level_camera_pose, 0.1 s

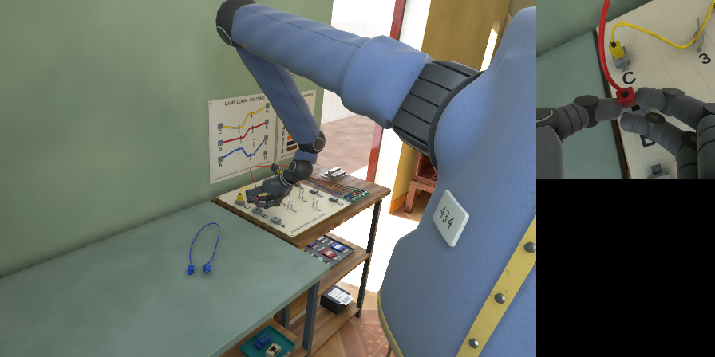R -14 622 1216, -53 72 45, 83 33 45, 4, tips 0 -15 159, 15 19 160, -15 5 158. Base. Camera 684, 2 40 92, 100 -5 0
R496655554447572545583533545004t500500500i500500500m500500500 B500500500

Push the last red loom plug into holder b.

R497658553448572546583530547000t500504498i500492496
